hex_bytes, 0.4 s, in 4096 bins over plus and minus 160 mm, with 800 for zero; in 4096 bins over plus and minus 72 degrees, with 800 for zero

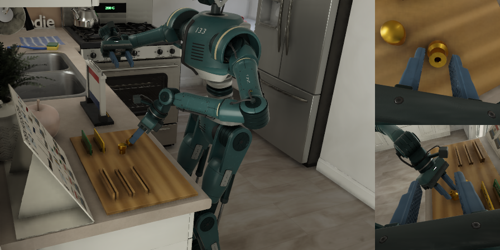R -207 421 1495, 42 34 -84, -89 -1 -45, 46. L -149 651 1351, -57 81 10, 17 0 99, 34. Base. Camera 696, 2 40 92, 100 -6 0

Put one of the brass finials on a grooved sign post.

8008008008008008009617FD7FA82C7F88097FAB0E800800800
